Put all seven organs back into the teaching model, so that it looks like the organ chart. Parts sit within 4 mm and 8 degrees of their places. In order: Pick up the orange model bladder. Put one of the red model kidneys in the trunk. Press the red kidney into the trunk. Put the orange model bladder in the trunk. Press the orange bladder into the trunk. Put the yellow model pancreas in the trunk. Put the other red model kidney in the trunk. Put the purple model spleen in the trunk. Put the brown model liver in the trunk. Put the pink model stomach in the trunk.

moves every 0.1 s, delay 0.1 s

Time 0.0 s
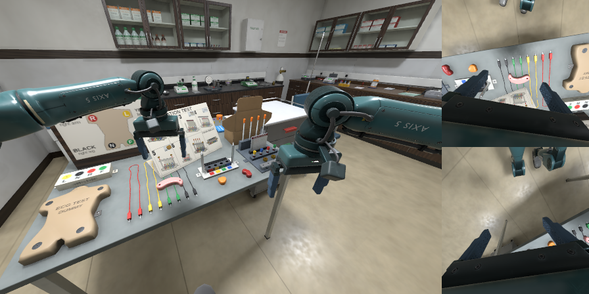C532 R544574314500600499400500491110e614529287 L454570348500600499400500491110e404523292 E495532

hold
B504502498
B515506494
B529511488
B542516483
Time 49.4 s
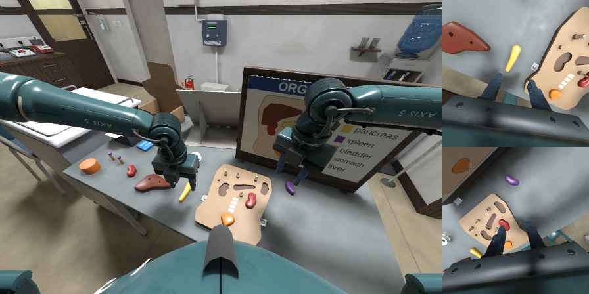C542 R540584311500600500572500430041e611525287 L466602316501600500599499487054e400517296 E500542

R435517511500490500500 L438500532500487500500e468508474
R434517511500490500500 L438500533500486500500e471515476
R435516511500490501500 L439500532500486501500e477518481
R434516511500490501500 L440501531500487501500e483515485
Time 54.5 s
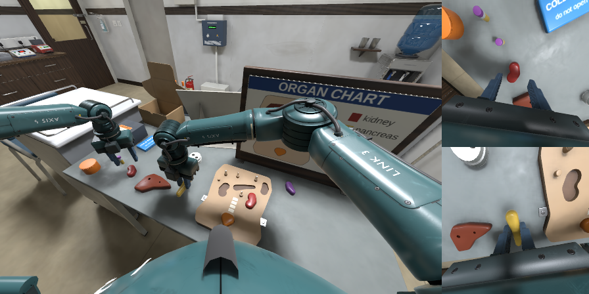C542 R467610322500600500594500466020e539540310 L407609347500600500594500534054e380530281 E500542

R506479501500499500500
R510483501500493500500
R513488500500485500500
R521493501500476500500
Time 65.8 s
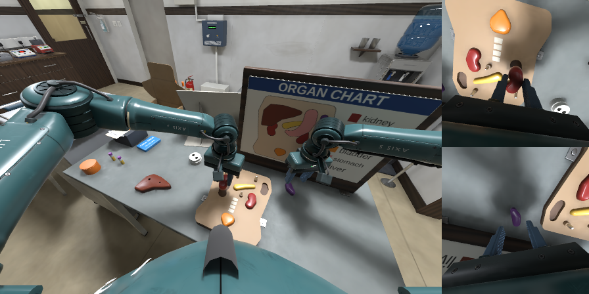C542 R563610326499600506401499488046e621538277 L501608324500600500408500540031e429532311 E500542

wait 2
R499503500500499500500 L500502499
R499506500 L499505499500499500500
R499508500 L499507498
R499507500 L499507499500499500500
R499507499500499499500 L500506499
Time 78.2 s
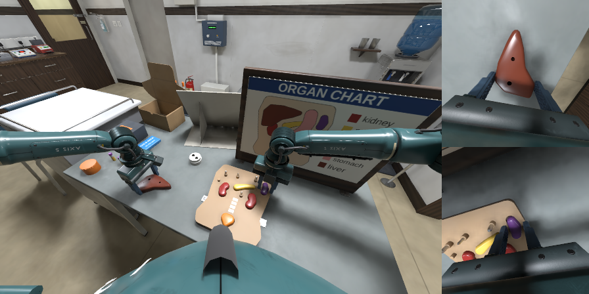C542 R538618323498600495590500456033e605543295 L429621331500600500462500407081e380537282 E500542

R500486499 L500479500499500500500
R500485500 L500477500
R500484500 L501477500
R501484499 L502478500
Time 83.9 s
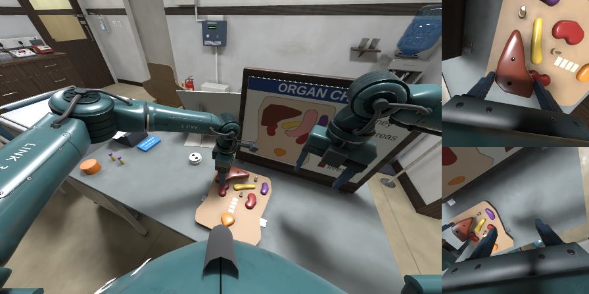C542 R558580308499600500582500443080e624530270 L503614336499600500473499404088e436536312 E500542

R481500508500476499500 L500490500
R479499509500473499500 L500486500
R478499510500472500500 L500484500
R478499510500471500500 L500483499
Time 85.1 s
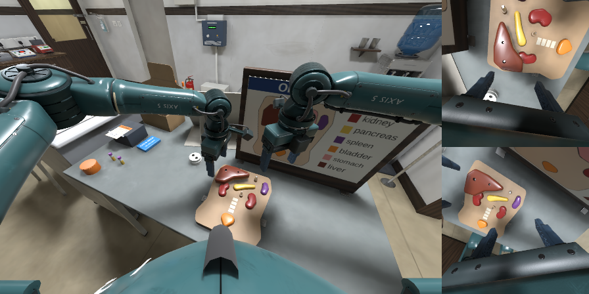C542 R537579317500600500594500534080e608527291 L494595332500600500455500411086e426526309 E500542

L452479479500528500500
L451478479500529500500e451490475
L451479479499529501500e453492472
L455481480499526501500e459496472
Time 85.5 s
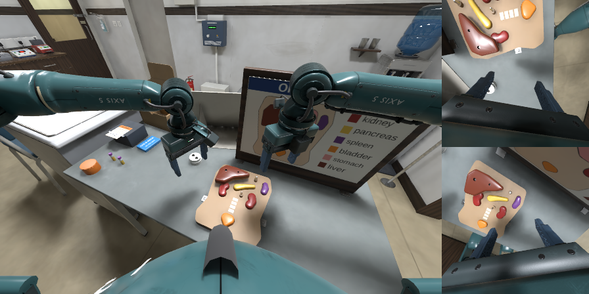C542 R537579317500600500594500534080e608527291 L474586323501600501423501437086e405522301 E500542

L462484483499523501500e464499473
L472488488500517500500e476500479
L480492491499512501500
L489495496499506501500
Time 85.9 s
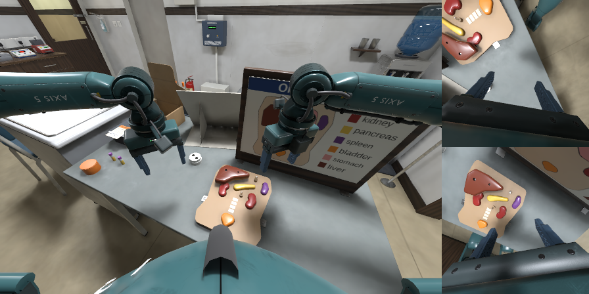C542 R537579317500600500594500534080e608528291 L459580317501600501407501462086e390522290 E500542

hold
L500500500500500500500
hold
hold
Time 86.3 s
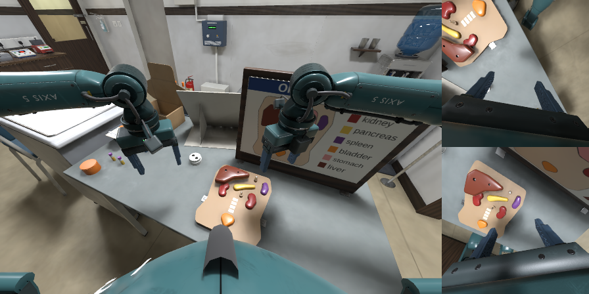C542 R537579317500600500594500534080e608527291 L457579316500600500406500466086e388522287 E500542

hold
B496497497
B488493493
B479488488
B471483483
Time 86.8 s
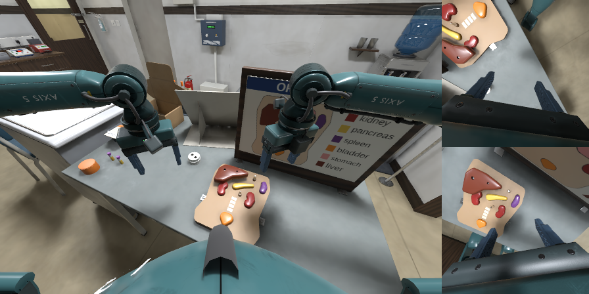C542 R537579317500600500594500534080e608527290 L457579316500600500406500465086e388522287 E500542

B463479478
B456475474
B451472471
B446470468
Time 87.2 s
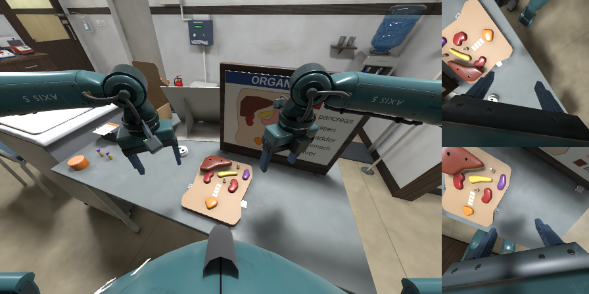C542 R537579317500600500594500534080e608527290 L457579316500600500406500465086e388522287 E500542

B442468465
B439466464
B438465464
B438466464
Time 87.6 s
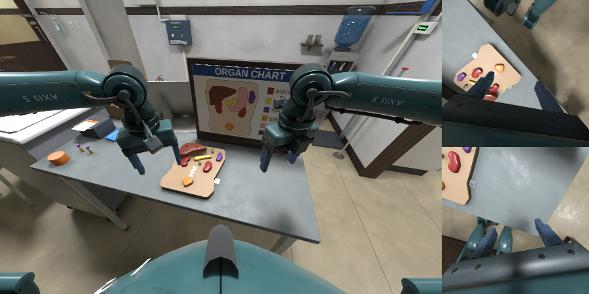C542 R537579317500600500594500534080e608527291 L457579316500600500406500465086e388522288 E500542

L500500500 B440467464
B443468466
B447470468
B452473471
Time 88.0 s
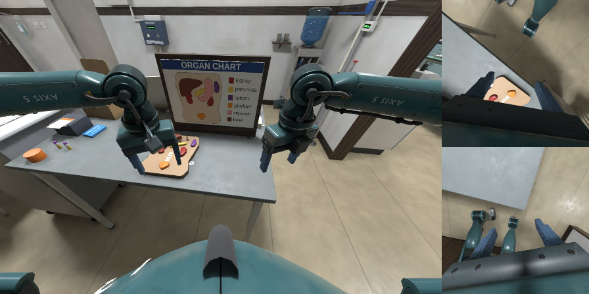C542 R537579317500600500594500534080e608527291 L457579316500600500406500465086e388522288 E500542

B458476475
B465480479
B473484484
B481489488
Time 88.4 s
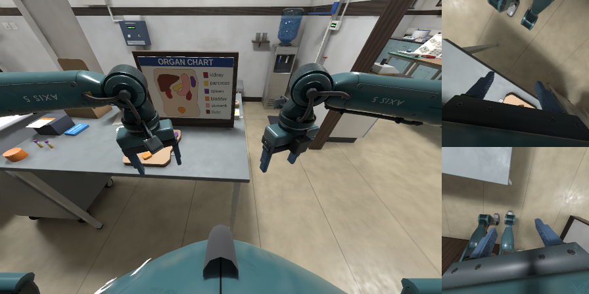C542 R537579317500600500594500534080e608528291 L457579316500600500406500465086e388522288 E500542

B489494493
B498497496
B505495494
B510489486
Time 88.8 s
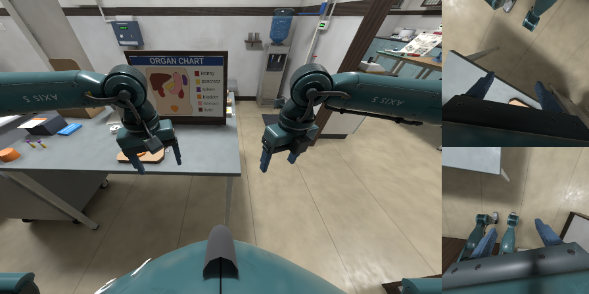C542 R537579317500600500594500534080e608528291 L457579316500600500406500465086e388522288 E500542

B514482476
B518476468
B522472462
B525468457
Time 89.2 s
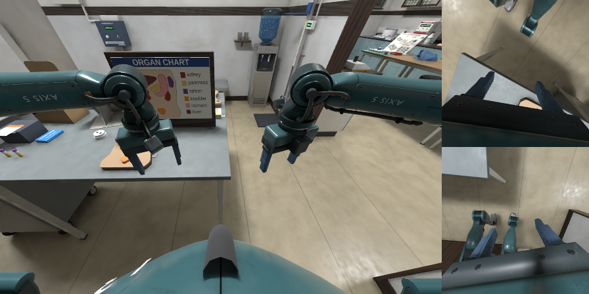C542 R537579317500600500594500534080e608527291 L457579316500600500406500465086e388522288 E500542

B527465452
B528463450
B529462449
B529463450
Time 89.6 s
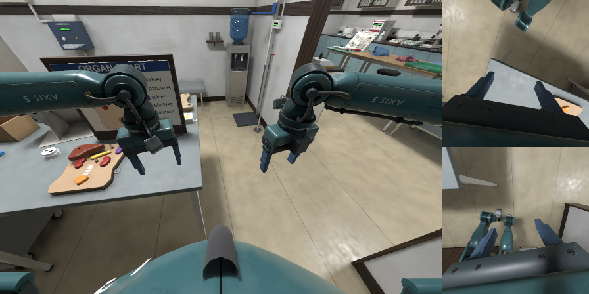C542 R537579317500600500594500534080e608527291 L457579316500600500406500465086e388522288 E500542

B528464452
B526466454
B523470459
B519476466
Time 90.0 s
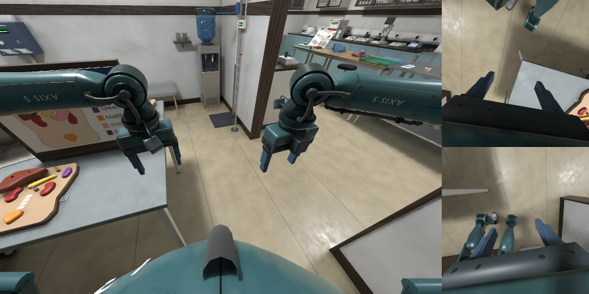C542 R537579317500600500594500534080e608527291 L457579316500600500406500465086e388522287 E500542

B516481474
B511487482
B506493490
B504497496
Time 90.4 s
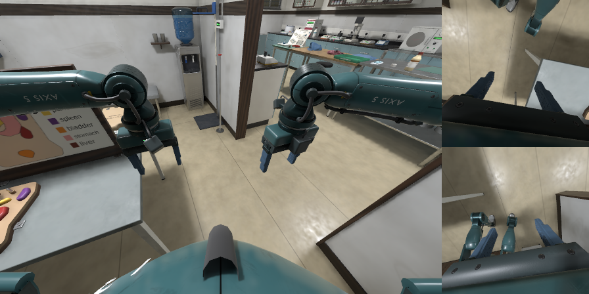C542 R537579317500600500594500534080e608527291 L457579316500600500406500465086e388522287 E500542

B508496500
B517492500
B528487499
B537482498
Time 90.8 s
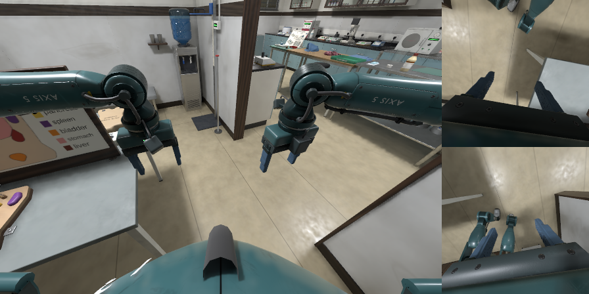C542 R537579317500600500594500534080e608528291 L458579316500600500406500465086e388522288 E500542

B545478497
B550476497
B555474497
B559471497
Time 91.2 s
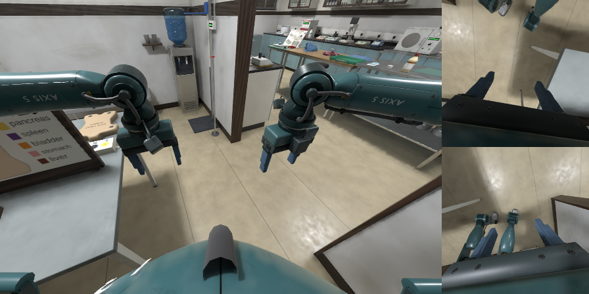C542 R537579317500600500594500534080e608527291 L457579316500600500406500465086e388522288 E500542

B562470497
B563470497
B562470497
B560471497
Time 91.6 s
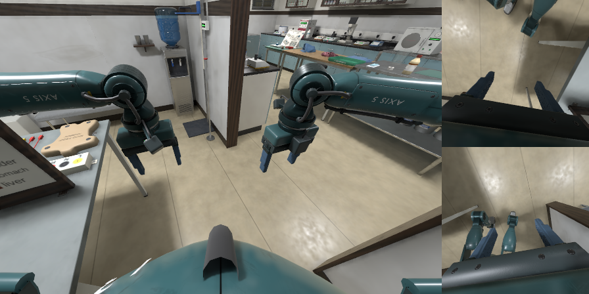C542 R537579317500600500594500534080e608527291 L457579316500600500406500465086e388522287 E500542

B556473497
B551476498
B545478498
B538482498
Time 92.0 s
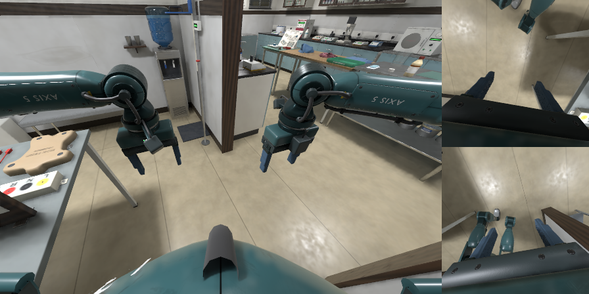C542 R537579317500600500594500534080e608527290 L457579316500600500406500465086e388522287 E500542

B529486498
B520490499
B511495500
B506499501
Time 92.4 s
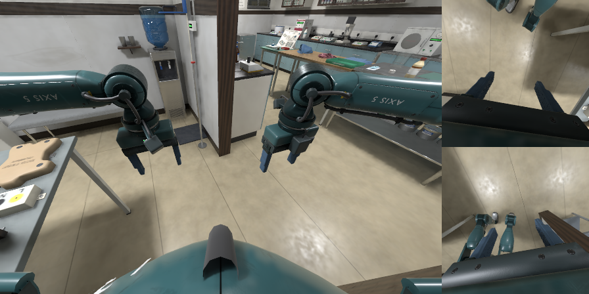C542 R537579317500600500594500534080e608527290 L457579316500600500406500465086e388522287 E500542

B509501504
B518501510
B529502515
B539503520
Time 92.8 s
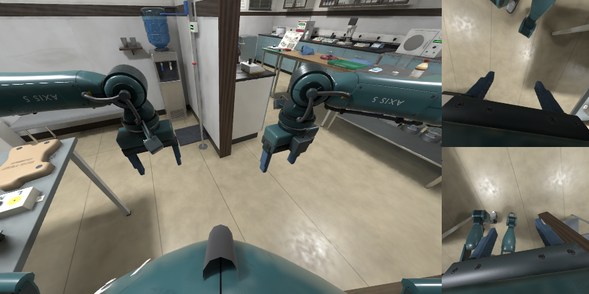C542 R537579318500600500594500534080e608528292 L457579316500600500406500465086e388522288 E500542

B547504524
B554505528
B561506531
B565506533
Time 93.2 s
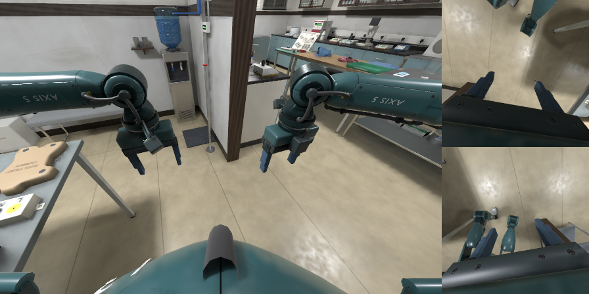C542 R537579318500600500594500534080e608528291 L457579316500600500406500465086e388522288 E500542

B567506535
B570507537
B570507536
B569507536
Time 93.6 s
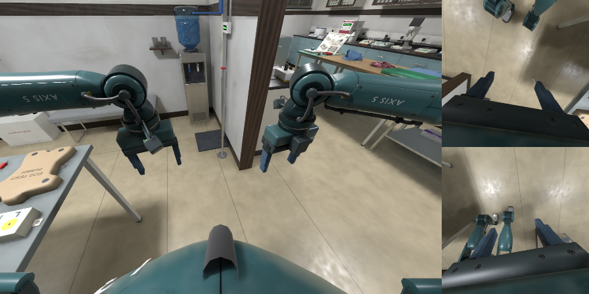C542 R537579317500600500594500534080e608527291 L457579316500600500406500465086e388522288 E500542

B566507534
B561506532
B556506529
B549505526
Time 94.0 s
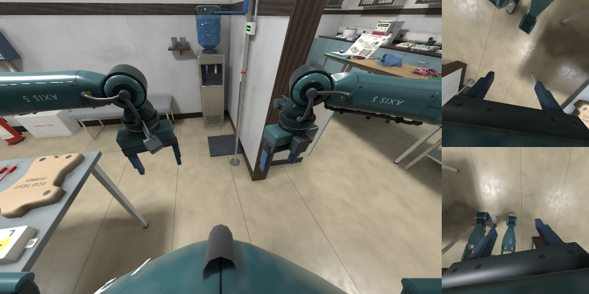C542 R537579317500600500594500534080e608527291 L457579316500600500406500465086e388522287 E500542

B541504521
B532502517
B522501512
B513501507
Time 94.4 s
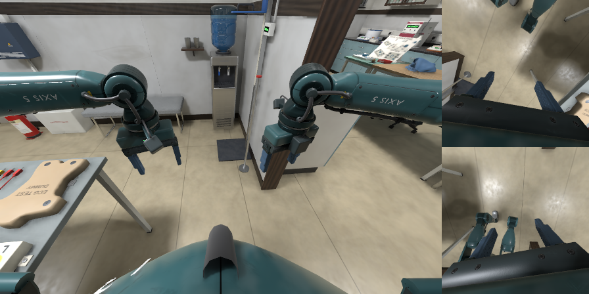C542 R537579317500600500594500534080e608527290 L457579316500600500406500465086e388522287 E500542

B506501503
B507502506
B515504512
B526507520
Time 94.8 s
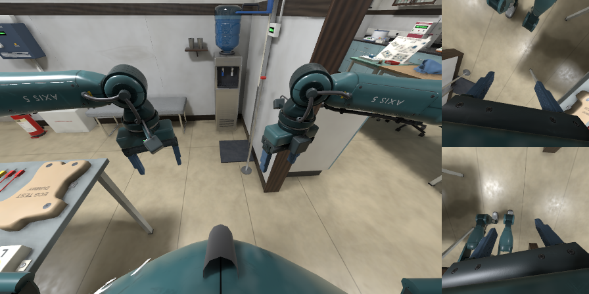C542 R537579317500600500594500534080e608527291 L457579316500600500406500465086e388522288 E500542

B535510527
B542513534
B549515540
B555516545
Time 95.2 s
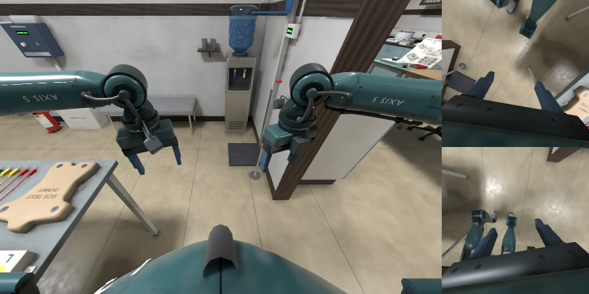C542 R537579317500600500594500534080e608527291 L457579316500600500406500465086e388522288 E500542

B559518548
B563520551
B565521553
B568522556
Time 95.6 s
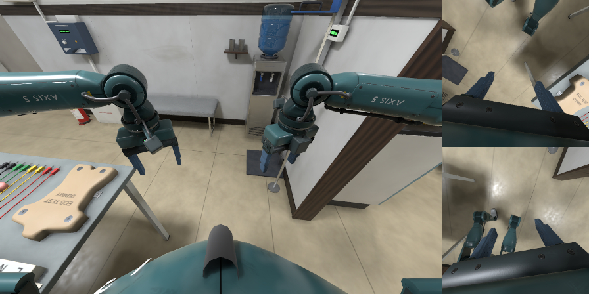C542 R537579317500600500594500534080e608527291 L457579316500600500406500465086e388522288 E500542

B568522556
B567521555
B564520553
B562519550
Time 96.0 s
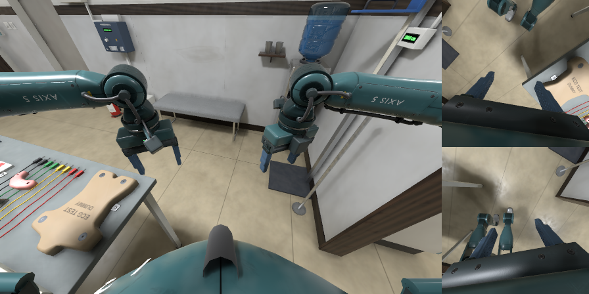C542 R537579317500600500594500534080e608527291 L457579316500600500406500465086e388522287 E500542

B557518547
B552516543
B545514537
B538511530
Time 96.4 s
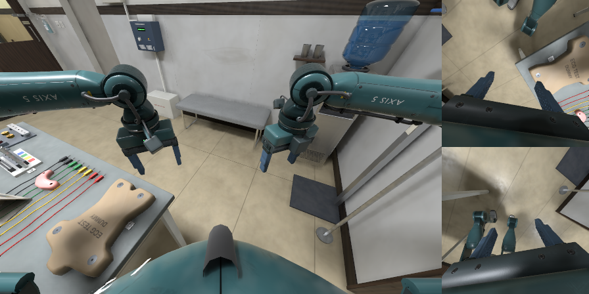C542 R537579317500600500594500534080e608527290 L457579316500600500406500465086e388522287 E500542

B530508524
B521506517
B512503510
hold
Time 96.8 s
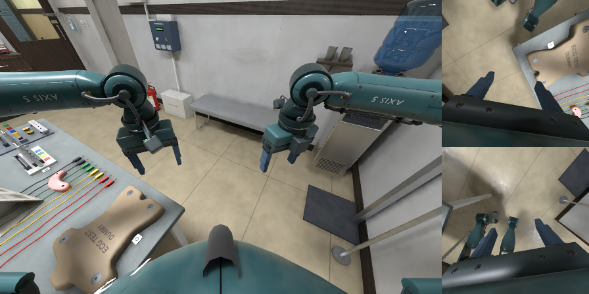C542 R537579317500600500594500534080e608527290 L457579316500600500406500465086e388522287 E500542

hold
hold
hold
hold
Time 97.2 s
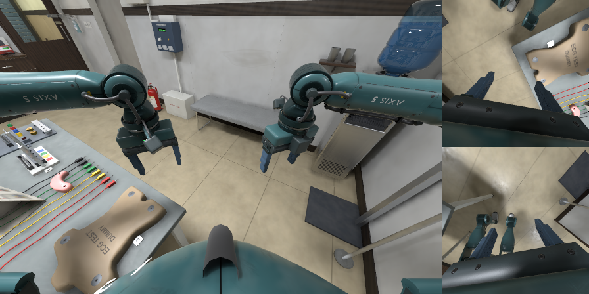C542 R537579317500600500594500534080e608527291 L457579316500600500406500465086e388522288 E500542

L490502501500498500472
L479504502500496500500
L464508504500494500500
L453510506500492500500
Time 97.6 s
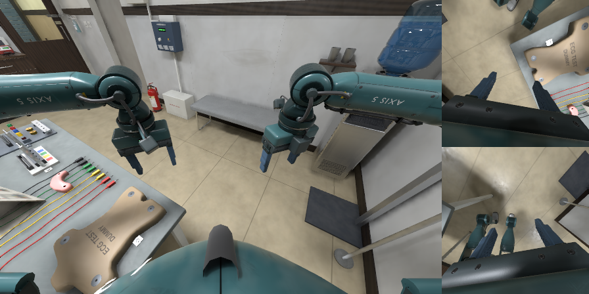C542 R537579317500600500594500534080e608527291 L453580316500600500407500463073e385523285 E500542

L442513507500490500500
L436514507500489500500
L432515508500488500500e476514458
L431514508500488501500e482512463
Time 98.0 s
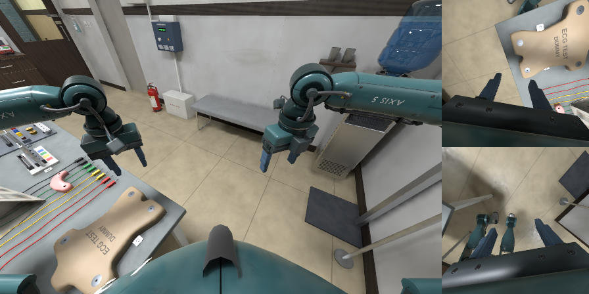C542 R537579317500600500594500534080e608527291 L431585319501600500413501451058e373530270 E500542

L433513508500488501500e487511469
L433514508500488501500
L431515509500488500500
L432515509500488500500
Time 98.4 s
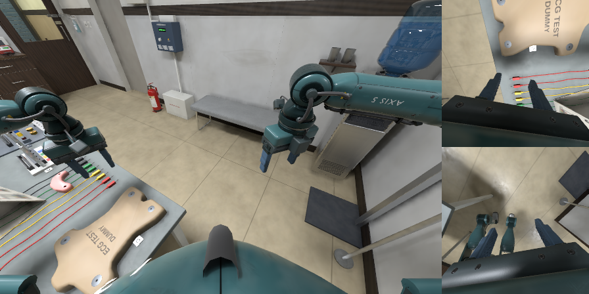C542 R537579317500600500594500534080e608528291 L402591323500600500423500436058e367535256 E500542

L432514509500488501500
L433514509500488501500
L435513508501488501500
L438512508501489501500
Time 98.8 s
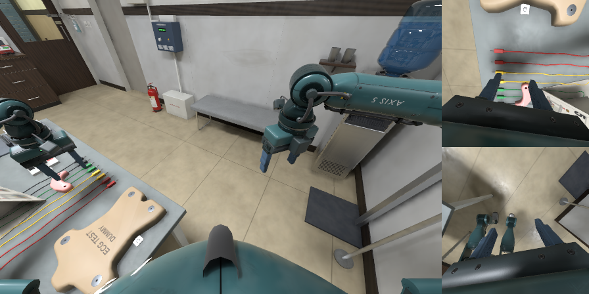C542 R537579317500600500594500534080e608528291 L373598326501600499436500424058e366538252 E500542

L447511507500491501500
L459511507500492501500e505498516
L472509506501494500500
L483507505501496500500
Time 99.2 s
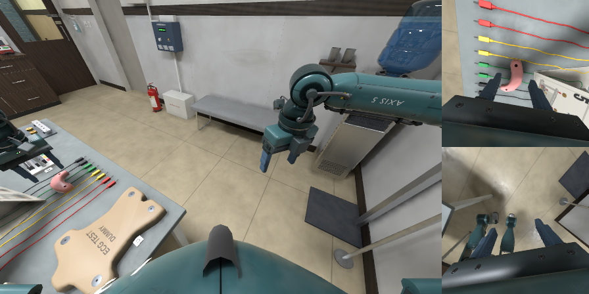C542 R537580317500600500594500534080e608528291 L350603328500600499447500415058e367538256 E500542

L490507503500497501500
L493505502
L495505501
L496506501
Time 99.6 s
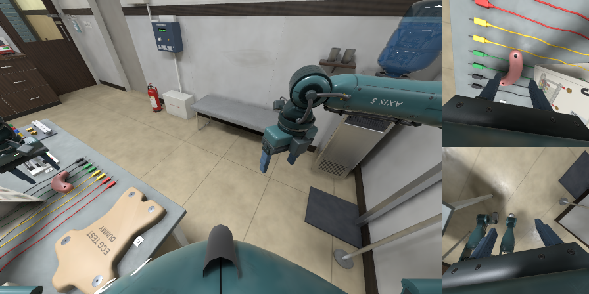C542 R537580317500600500594500534080e608528291 L344606330500600500451500413058e368539259 E500542

L497506501
L498506501500499500500
L500507500
L500507500
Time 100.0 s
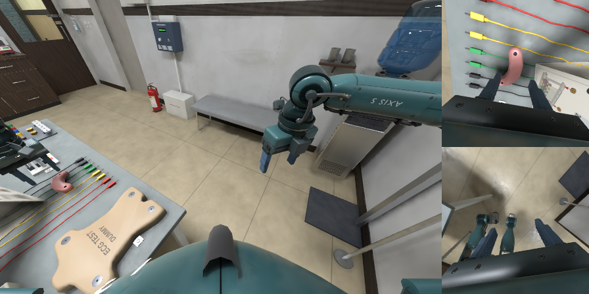C542 R537580317500600500594500534080e608528291 L343609330500600500452500412058e368540261 E500542

L500504500
hold
hold
hold
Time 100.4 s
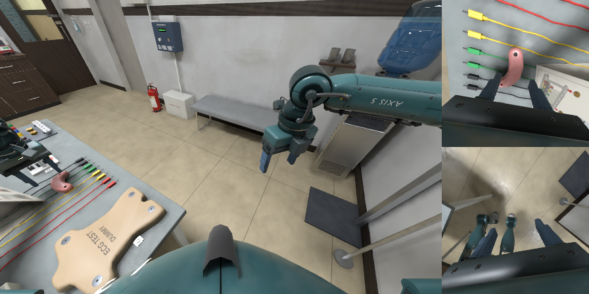C542 R537580317500600500594500534080e608528291 L343611330500600500452500412058e368540261 E500542

hold
L501504500
L502508500
L502510500
L502509500501501500500
L502509500
